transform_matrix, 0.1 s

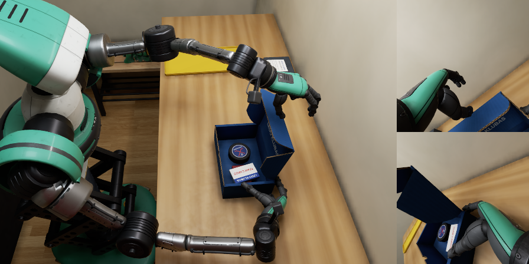R 622 -158 927, -31 92 -24, 93 24 -28, 96, tips 17 -12 123, 24 106 124, 6 106 126, -10 40 66, -21 39 59. L 698 -74 1151, 32 -4 -95, -94 11 -32, 58, tips 15 -10 124, 24 -83 125, 6 -84 125, -10 -40 66, -22 -39 59. Base. Camera 398 -630 1775, 4 63 -78, 100 -6 0
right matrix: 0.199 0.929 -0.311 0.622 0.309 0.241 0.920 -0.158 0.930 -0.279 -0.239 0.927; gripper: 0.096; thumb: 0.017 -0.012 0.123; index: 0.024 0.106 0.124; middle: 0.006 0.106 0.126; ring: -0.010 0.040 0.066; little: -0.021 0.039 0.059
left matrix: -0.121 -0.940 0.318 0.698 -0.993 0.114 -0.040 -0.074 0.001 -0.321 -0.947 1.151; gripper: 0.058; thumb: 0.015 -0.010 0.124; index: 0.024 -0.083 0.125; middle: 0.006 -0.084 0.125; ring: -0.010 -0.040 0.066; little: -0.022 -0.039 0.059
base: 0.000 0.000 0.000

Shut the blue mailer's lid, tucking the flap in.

right matrix: 0.183 0.936 -0.302 0.622 0.312 0.236 0.920 -0.156 0.932 -0.262 -0.249 0.922; gripper: 0.089; thumb: 0.000 0.001 0.124; index: 0.024 0.107 0.124; little: -0.022 0.040 0.059
left matrix: -0.121 -0.946 0.302 0.692 -0.993 0.114 -0.040 -0.074 0.003 -0.304 -0.953 1.145; little: -0.021 -0.039 0.059
